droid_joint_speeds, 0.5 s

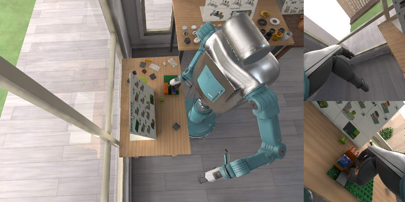R joints -34 20 -24 120 -35 -60 69, 217 -222 40, 1 1 -100, 91 -41 0, 8, tips 18 31 106, 18 63 107, 7 44 64. L joints -7 51 22 120 51 -78 10, 400 439 281, 0 0 -100, -100 0 0, 96, tips 15 12 123, 21 -106 124, 4 -106 125. Torso joints 403. Base. Camera 648 279 1332, -15 -34 -93, -89 45 -2

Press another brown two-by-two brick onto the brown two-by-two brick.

[0.04, 0.18, 0.08, 0.20, 0.25, -0.11, -0.13, 0.87, 0.000, -0.011, 0.001, -0.001, 0.010, 0.002, 0.000, -0.001, 0.009, 0.00, 0.00, 0.00, 0.00, 0.00, 0.00, 0.00, 0.00, 0.000, 0.000, 0.000, 0.000, 0.000, 0.000, 0.000, 0.000, 0.000, -0.001, 0.000, 0.000, 0.000]
